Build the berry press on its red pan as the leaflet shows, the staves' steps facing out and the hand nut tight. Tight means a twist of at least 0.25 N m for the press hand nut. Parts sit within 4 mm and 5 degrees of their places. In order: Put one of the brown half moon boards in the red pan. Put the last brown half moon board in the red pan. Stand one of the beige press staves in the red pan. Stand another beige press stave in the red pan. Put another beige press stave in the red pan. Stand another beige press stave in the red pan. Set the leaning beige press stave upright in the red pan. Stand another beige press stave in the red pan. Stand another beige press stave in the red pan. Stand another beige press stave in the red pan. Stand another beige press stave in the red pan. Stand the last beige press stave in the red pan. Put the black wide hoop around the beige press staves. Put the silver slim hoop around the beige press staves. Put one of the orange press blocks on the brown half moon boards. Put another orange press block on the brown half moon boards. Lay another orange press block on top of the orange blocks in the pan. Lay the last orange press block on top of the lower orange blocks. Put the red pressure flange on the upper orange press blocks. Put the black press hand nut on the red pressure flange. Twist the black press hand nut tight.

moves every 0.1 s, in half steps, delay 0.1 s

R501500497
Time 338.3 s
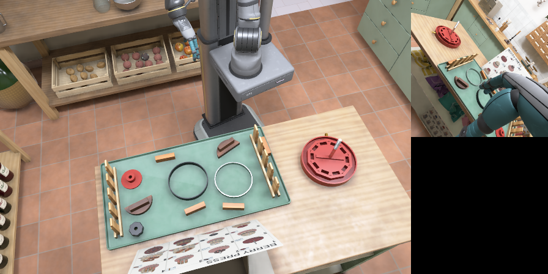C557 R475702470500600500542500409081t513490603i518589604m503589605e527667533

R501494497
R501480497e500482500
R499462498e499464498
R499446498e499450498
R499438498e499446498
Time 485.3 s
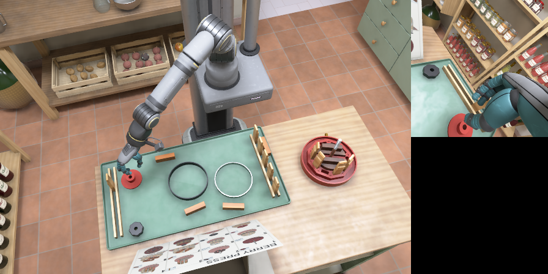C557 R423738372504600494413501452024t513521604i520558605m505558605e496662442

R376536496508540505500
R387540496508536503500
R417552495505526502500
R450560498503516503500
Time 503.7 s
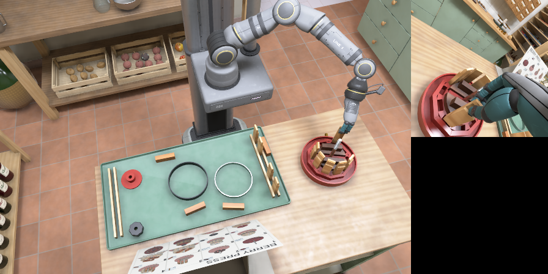C557 R608743406498600496462495408004t513533605i517550606m503549605e559680484

R493506492501504497500
R495508493
R496510495
R497510497
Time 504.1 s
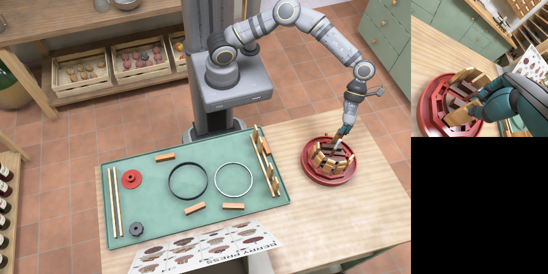C557 R607744405499600497460496408004t513533605i517550606m503549605e559680483

R497512497
R497514499
R497518499
R497522499
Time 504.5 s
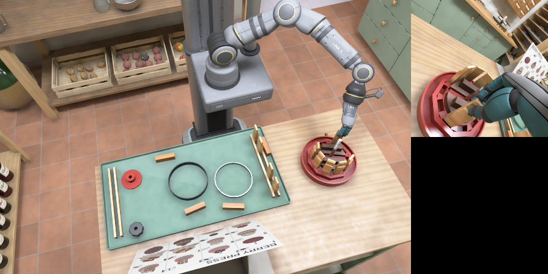C557 R607746405499600496460496409003t512533605i517550606m503549605e560681483

R499530498
R499530498
R497528499t500507498
R497526499503500501500
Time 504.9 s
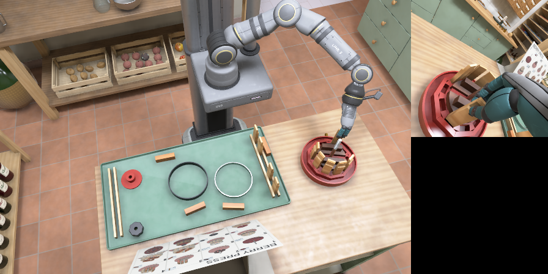C557 R607748405499600496460496408003t512534604i517550606m503549605e560682483

hold
R497526497
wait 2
R497514499
R498502501
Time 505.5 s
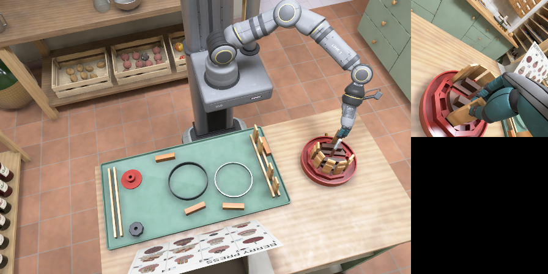C557 R607748405500600496460497408003t512534604i517550606m503549605e560682483

R499490503
R499480503
R499480503
R498484501
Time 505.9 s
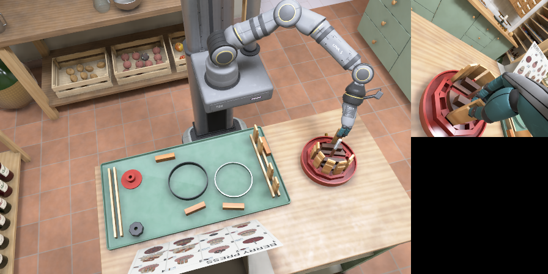C557 R608748406499600497460497408004t511532605i517549606m503548605e560681483

Rt500508498i500496499
Rt500507498m500497499
Rt500506498
hold
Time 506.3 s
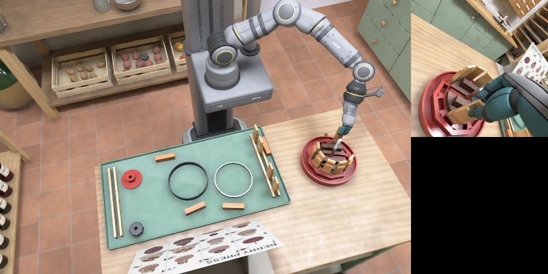C557 R608746406499600497460497408003t511533605i517548606m503548605e559680483

hold
R499498496502500499500
R499498496504500499500
R498500494506500500500
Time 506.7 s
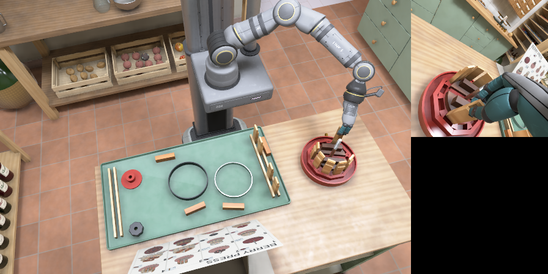C557 R608746406499600497460497408002t511533605i517548605m503547605e559680483

R498500494506500500500
R498500494506500500500
R499500496506498498500
R498498494506498498500
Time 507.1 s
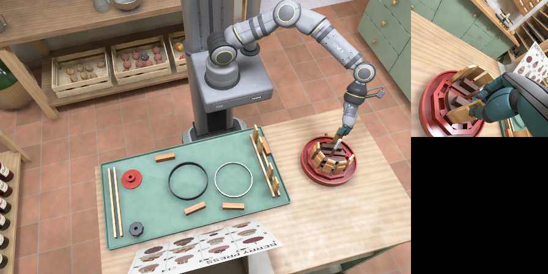C557 R608746405499600500460500408001t511534605i517548605m503547605e559680482

R498498494506498498500
R498498494506500498500
hold
R499500498504500499500
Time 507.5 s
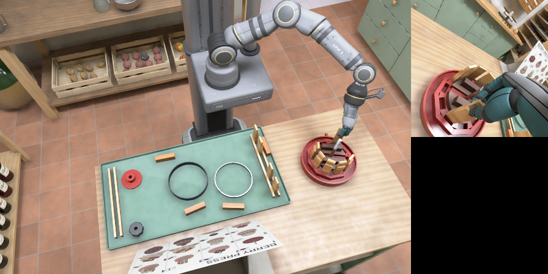C557 R608746405500600504461503408001t511534604i517547605m503547605e559679480

hold
hold
Ri500497499m500497499
hold
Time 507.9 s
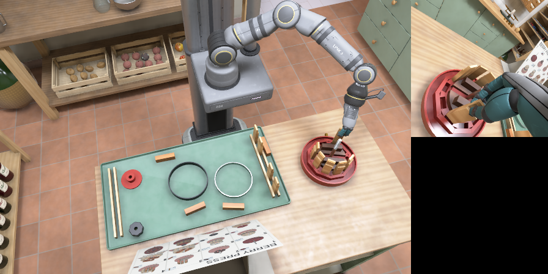C557 R608746405500600505461505408001t511534604i517547605m503547605e559679479

hold
R497498499501498502500
Rt500506498
R497500499501496502500
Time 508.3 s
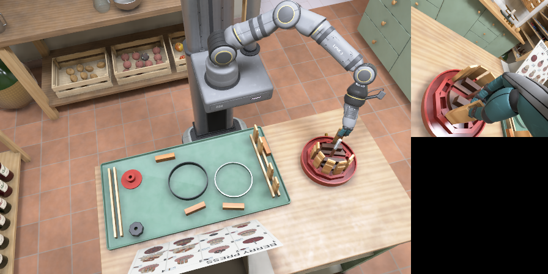C557 R608746405500600505461505408003t511532605i517547605m502548605e559679479

R497500499501496502500
hold
R497500499501498502500
R497500497503498501500
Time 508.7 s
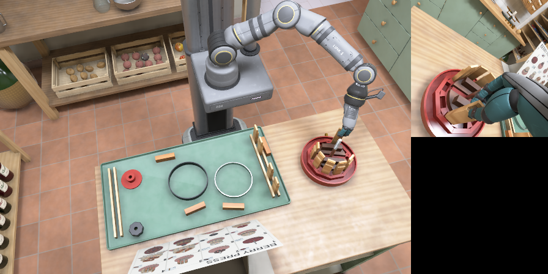C557 R607746405499600506463505407004t511531605i517548605m502547605e559679479

hold
hold
hold
R500498500498502501500
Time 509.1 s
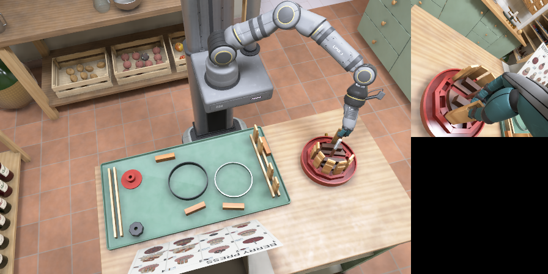C557 R607746404498600507463505407004t511531605i517548605m502547605e559679479

R500500500498504501500
R499500498498506501500
R497500499498506501500
R497500497498506501500
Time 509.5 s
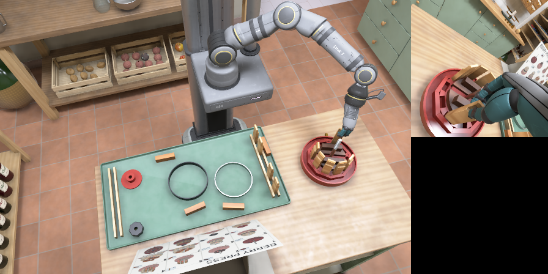C557 R607746405498600506461504408004t511531605i517548605m502547605e559680479

R499500498500506500500
R499504498500506500500
R499506498
R497506499
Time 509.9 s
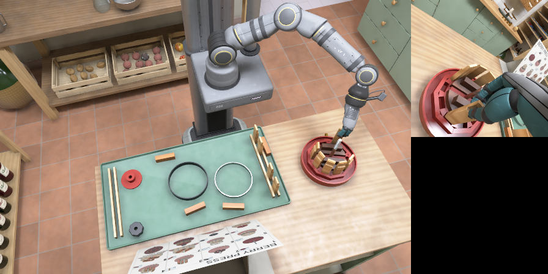C557 R608746404498600505458504409004t511531605i517548605m502547605e560681478

hold
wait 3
R497500499500502500500
R497504499
R497508499
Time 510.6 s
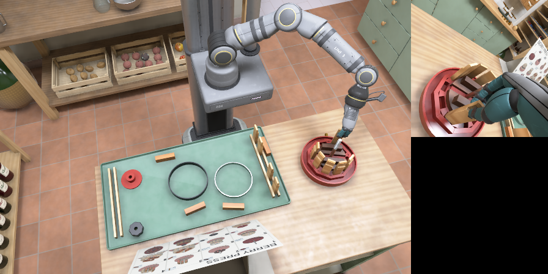C557 R607747404498600505458504409004t511531605i517548605m502547605e560681478

R500510500
R500510500
hold
R497504499
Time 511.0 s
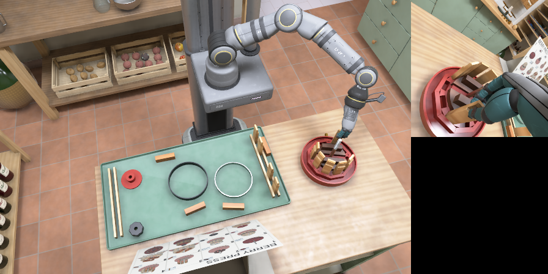C557 R608749405498600505457504410004t511531605i517548605m502547605e561682478

hold
hold
R497498499
hold
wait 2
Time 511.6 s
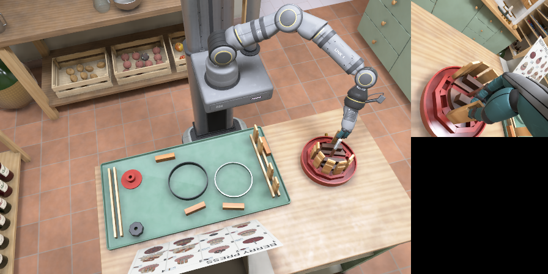C557 R607749405498600505457504410004t511531605i517548605m502547605e561682478

R497498499
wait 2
R497506499
R497514499
R497522499
R499522498
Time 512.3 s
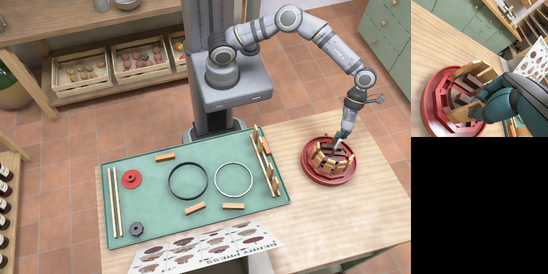C557 R607750405498600505457504410004t511531605i517548605m502547605e561683478

R499516498
hold
hold
Rt500505498i500497499m500497499
Rt500502500i500499500m500499500
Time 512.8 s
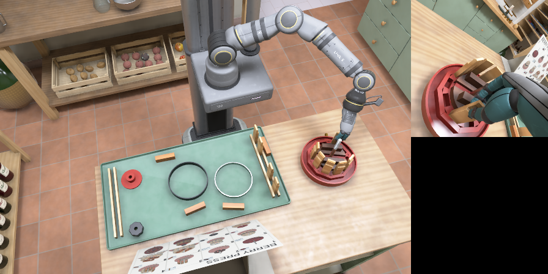C557 R607753404498600505457504410004t511531605i517548605m502547605e561684478

Rt500499500i500501500m500501500
Rt500499500i500502500m500502500
Rt500498500i500502500m500502500
R497498499t500498500i499503500m500503500
R497484499t501493500i500505500m500506500
R496466500499502498500t502491499i501509500m501509500
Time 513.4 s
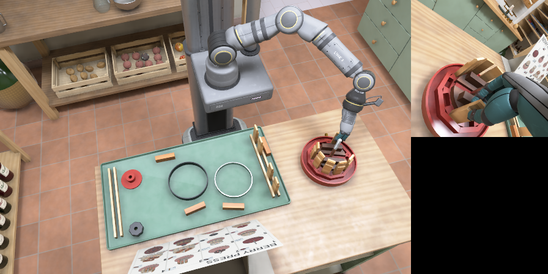C557 R607753404498600505457504410011t510528605i517551606m502551605e561684478

R481448501499506498500t502493499i502506500m502506500
R463440504497512499500i502504500m502503500
R433440509498522501500t501499500i502501500m502501500
R407448514498532501500e467452538
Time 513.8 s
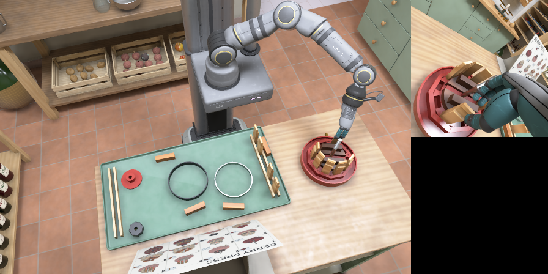C557 R604745405499600504453503412025t512520604i519558606m504558605e559680479

R387454518498538501500
R377460521498542501500
R371462521498544501500
R369462522498544501500
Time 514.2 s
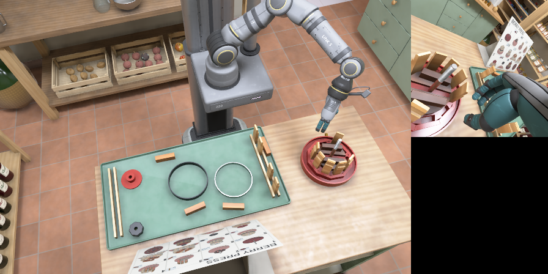C557 R586738408500600503436502423026t513520605i520558606m505558605e553671486

R367464521498544501500
R367466521498544501500
R367472521499546503500
R369478520499546503500
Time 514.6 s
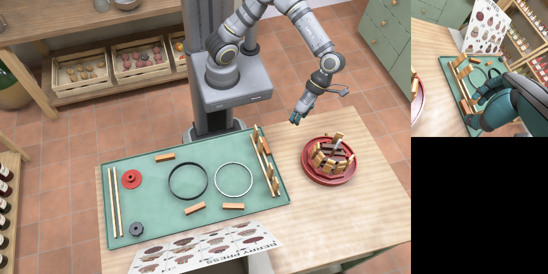C557 R565732411501600501419502441026t513520605i520558606m505558605e544663491

R370490520499544503500e460478519
R377506519499542503500
R389530517499538503500
R405552515499532503500
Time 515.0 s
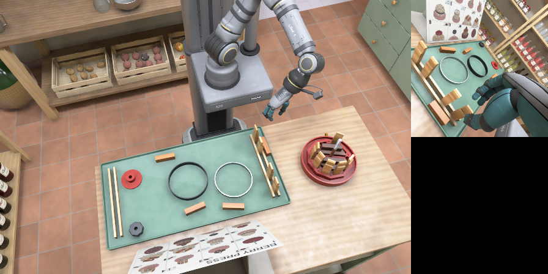C557 R545731415501600500407501462026t513520605i520558606m505558605e536658494

R429572510499524503500
R453584505499516503500
R475586503500508500500
R487580501
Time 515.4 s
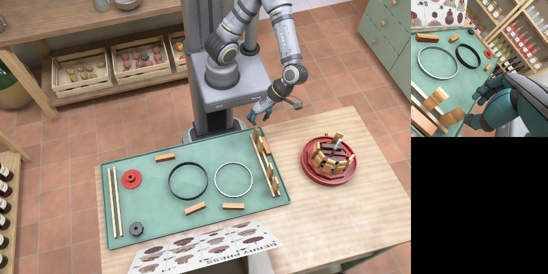C557 R534742417500600500403500475026t513520605i520558606m505558605e538659493

R494568500
R497554499
R499534498
hold
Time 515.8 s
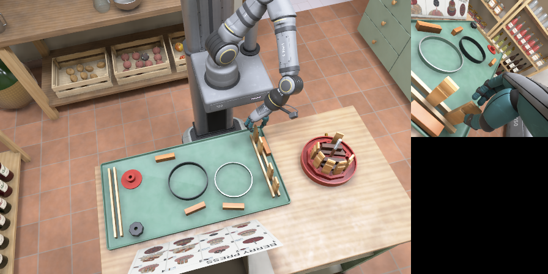C557 R533753417500600500403500476026t513520605i520558606m505558605e544663490

R499506498
hold
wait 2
Rt500505501i499497501m498496501
Rt500506500i499497500m498496500
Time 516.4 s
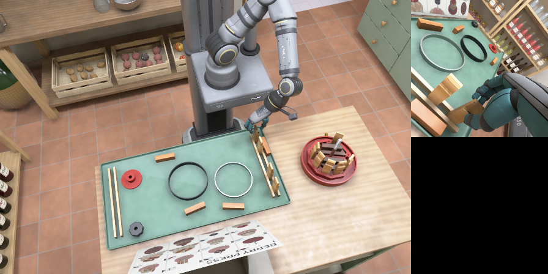C557 R533755417500600500403500475026t513520605i520558606m505558605e545664489

Rt500507500i499497500m499495500
Rt501508499i499495499m500494498
Rt501508499m500495499
Rt501508499i499496500m500495499
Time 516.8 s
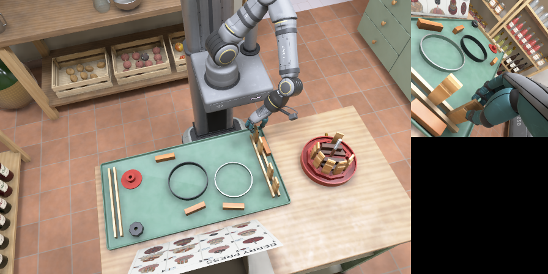C557 R533755417500600500403500475013t513527605i519554606m503552605e545664489

Rt501506499i500496500m500495499
Rt500508498i500495499m500495498
Rt500510497i500494498m500495498
Rt500511496i499493497
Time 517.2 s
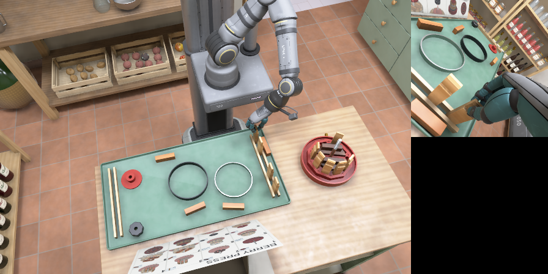C557 R533755417500600500403500475004t514533605i518549605m503549605e545664489

Rt499511496i499493498
Rt499512496m501495498
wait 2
R497488499
R497474499
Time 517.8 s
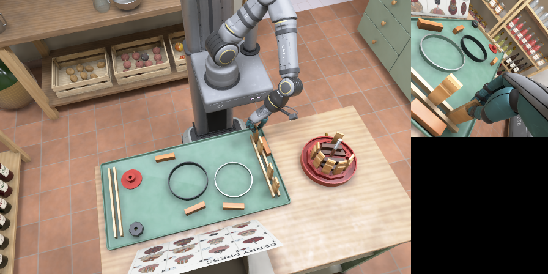C557 R533755417500600500403500475004t513533605i518549606m504549605e545664489

R497458499
R497448499
R497450499
R499456498
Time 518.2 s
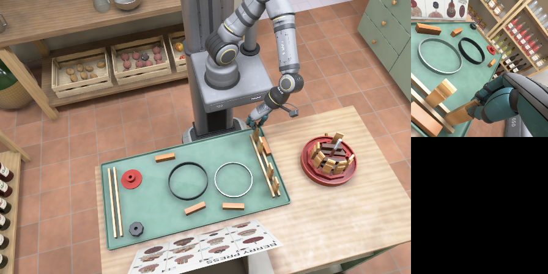C557 R533749417500600500403500475004t513533605i518549606m504549605e542662491

R499472498
hold
hold
R497498499
